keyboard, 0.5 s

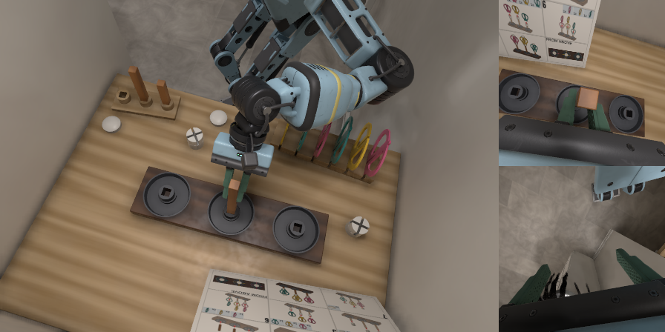R -290 435 1153, 0 100 0, 41 0 -91, 110. L 10 633 199, -16 80 -57, -97 -1 26, 19. Base. Camera 834, 6 92 38, 100 -7 0

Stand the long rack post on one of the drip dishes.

L> f10 l1 x19
